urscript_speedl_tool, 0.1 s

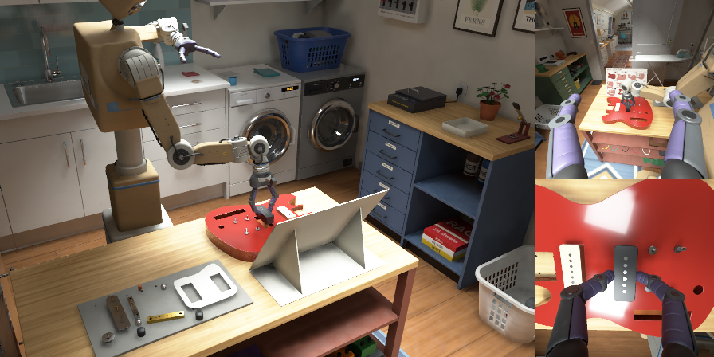R 11 891 1489, 10 98 -17, -86 0 -51, 28, tips 0 -22 146, 0 23 146. L -241 433 1833, 61 21 -77, -78 0 -62, 126, tips 0 75 146, 0 -74 147. Base. Camera 979, 1 46 89, 100 -3 0

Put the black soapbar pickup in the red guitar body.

speedl(in_tool([-0.012, 0.007, 0.028, 0.54, 0.31, 0.11]), a=5) # right
rq_move(228) # right
set_thumb([0.000, 0.000, 0.000]) # right
set_index([0.000, 0.000, 0.000]) # right
speedl(in_tool([0.000, -0.004, 0.002, 0.00, 0.00, 0.00]), a=5) # left
rq_move(0) # left
set_thumb([0.000, 0.000, 0.000]) # left
set_index([0.000, 0.000, 0.000]) # left
set_base([0.000, 0.000, 0.00])
